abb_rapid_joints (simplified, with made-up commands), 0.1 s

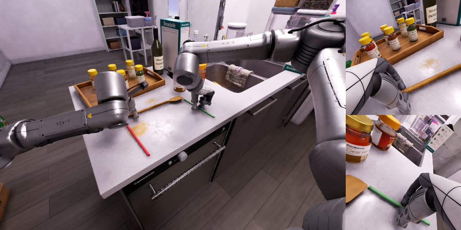R joints 98 62 -90 103 -105 101 -55, 590 -268 4, 0 0 -100, 39 -92 0, 0, tips 18 40 122, 20 59 123, 7 48 70, -11 45 62. L joints 70 38 -62 122 42 -99 112, 623 10 5, 8 -27 -96, -95 -31 0, 0, tips 18 -39 122, 19 -61 124, 7 -48 72, -11 -45 64. Torso joints 584. Camera 138 -23 383, 74 -20 -64, -26 -96 0
T_ROB_R: MoveAbsJ [97.7,62.3,-90.2,103.5,-104.6,101.1,-54.8], v10, fine, tool0;
T_ROB_R: g_MoveTo 0.0;
T_ROB_R: Set_thumb [18.0,40.2,122.1];
T_ROB_R: Set_index [19.6,58.5,122.9];
T_ROB_R: Set_middle [6.8,47.9,69.6];
T_ROB_R: Set_ring [-10.6,44.9,62.1];
T_ROB_L: MoveAbsJ [70.4,37.8,-61.8,122.3,42.3,-99.4,111.6], v10, fine, tool0;
T_ROB_L: g_MoveTo 0.0;
T_ROB_L: Set_thumb [17.8,-39.1,121.9];
T_ROB_L: Set_index [19.0,-61.5,124.3];
T_ROB_L: Set_middle [7.2,-47.9,71.8];
T_ROB_L: Set_ring [-10.7,-45.5,63.6];
Set_torso [584.0];

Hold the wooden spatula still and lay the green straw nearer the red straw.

T_ROB_R: MoveAbsJ [97.7,62.2,-90.2,103.4,-104.6,101.2,-54.8], v10, fine, tool0;
T_ROB_R: g_MoveTo 0.1;
T_ROB_R: Set_thumb [18.0,41.3,122.1];
T_ROB_R: Set_index [19.5,57.5,122.9];
T_ROB_R: Set_middle [6.7,48.0,69.6];
T_ROB_R: Set_ring [-10.6,45.0,62.0];
T_ROB_L: g_MoveTo 0.2;
T_ROB_L: Set_thumb [17.9,-42.5,120.9];
T_ROB_L: Set_index [19.7,-57.0,122.4];
T_ROB_L: Set_middle [7.2,-48.0,71.8];
